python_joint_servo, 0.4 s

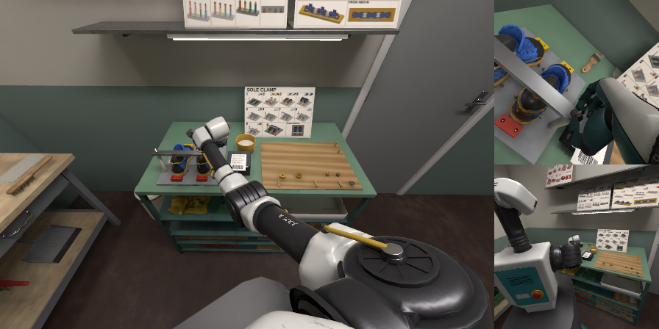R joints 51 -2 49 -12 -65 24, 691 -241 142, -1 6 -100, 93 -35 -3, 8, tips 18 30 107, 18 62 108, 6 45 63, -10 42 56, -22 42 51. Torso joints 455. Base. Head -30 45. Camera 63 -44 710, 61 -35 -71, -50 -87 0
arm.servo_j([0.884, -0.027, 0.847, -0.213, -1.142, 0.425])
arm.gripper.move(0.008)
arm.move_thumb(0.018, 0.030, 0.107)
arm.move_index(0.018, 0.062, 0.108)
arm.move_middle(0.006, 0.045, 0.063)
arm.move_ring(-0.010, 0.042, 0.056)
arm.move_little(-0.022, 0.042, 0.051)
torso.move(0.455)
base.move(0.000, 0.000, 0.000)
head.move(-0.524, 0.785)

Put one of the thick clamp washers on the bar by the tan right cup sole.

arm.servo_j([0.883, -0.027, 0.844, -0.213, -1.141, 0.426])
arm.gripper.move(0.010)
arm.move_thumb(0.018, 0.028, 0.107)
arm.move_index(0.018, 0.064, 0.108)
arm.move_middle(0.006, 0.045, 0.062)
arm.move_ring(-0.010, 0.042, 0.057)
arm.move_little(-0.021, 0.042, 0.051)
head.move(-0.522, 0.784)
